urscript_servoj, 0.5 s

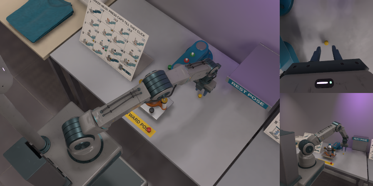R joints 26 61 16 68 -18 55 -8, 675 -197 68, -1 0 -100, 1 -100 0, 38. Torso joints 565. Base. Camera -85 -522 1555, 32 33 -89, 68 -73 -3
servoj([0.4547, 1.0591, 0.2788, 1.1821, -0.3097, 0.9512, -0.1377])
rq_move(167)
set_torso([0.565])
set_base([0.000, 0.000, 0.0000])

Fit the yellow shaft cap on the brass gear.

servoj([0.4527, 1.0717, 0.2742, 1.1822, -0.3123, 0.9327, -0.1354])
set_base([0.000, 0.000, 0.0004])
